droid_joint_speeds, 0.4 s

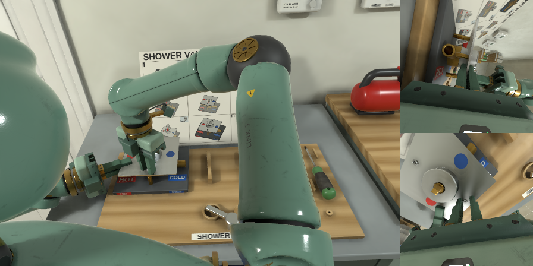R joints 128 8 -123 91 140 -76 125, 497 -27 91, 1 -1 -100, -58 -81 0, 17. L joints 52 45 -66 105 -19 12 -22, 529 33 76, 42 -91 0, 0 0 100, 4. Torso joints 266. Base. Camera -15 -179 599, 78 2 -62, -1 -100 -5

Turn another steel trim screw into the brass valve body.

[-0.28, 0.14, 0.38, -0.02, -0.21, -0.39, -1.40, 0.85, 0.00, 0.00, 0.00, 0.00, 0.00, 0.00, 0.00, 1.00, 0.000, 0.000, 0.000, 0.000]
